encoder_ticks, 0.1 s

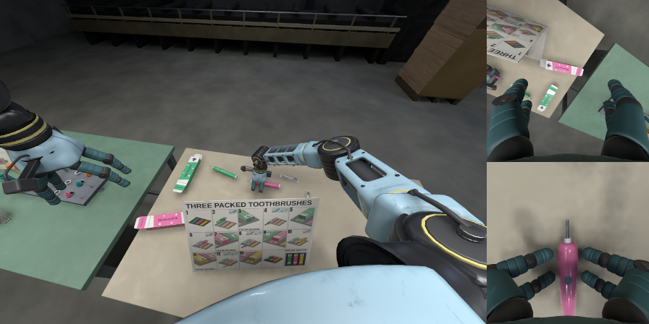R joints 67 31 -110 59 -93 53 -115, 517 -252 845, 0 0 -100, 84 -54 0, 34, tips 19 -25 109, 19 25 110, -19 26 110, -19 -25 109. L joints 114 58 -95 113 107 -99 -35, 420 223 1260, 0 0 -100, 2 100 0, 112, tips 19 66 131, 19 -66 131, -19 -66 131, -19 66 131. Torso joints 872. Base. Head -20 50. Camera 127 -26 1567, 60 -22 -77, -34 -94 0
2805,2402,801,2716,994,2646,738,34,19,-25,109,19,25,110,-19,26,110,-19,-25,109,3342,2708,966,3333,3269,920,1647,112,19,66,131,19,-66,131,-19,-66,131,-19,66,131,872,0,0,2048,1819,2621

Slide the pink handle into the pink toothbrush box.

2805,2402,800,2717,993,2645,739,26,19,-20,109,19,22,109,-19,22,109,-19,-20,109,3342,2708,966,3333,3269,920,1647,112,19,65,131,19,-66,131,-19,-66,131,-19,66,131,872,0,0,2048,1821,2620
